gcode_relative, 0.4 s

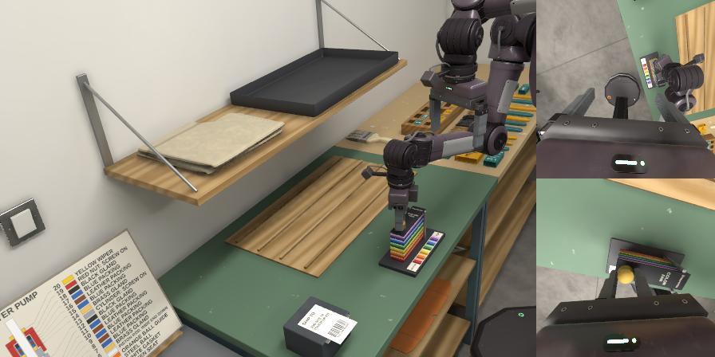R 528 -167 132, 0 0 -100, -74 -68 0, 29. L 512 -5 445, 0 0 -100, 0 -100 0, 110. Base. Camera 1275 714 909, -35 -81 -47, -88 45 -13

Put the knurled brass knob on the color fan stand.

T1 G91 G1 X0.1 Y0.0 Z-1.4 A0.0 B0.0 C0.0 S0.0
T2 G91 G1 X0.0 Y0.2 Z-0.1
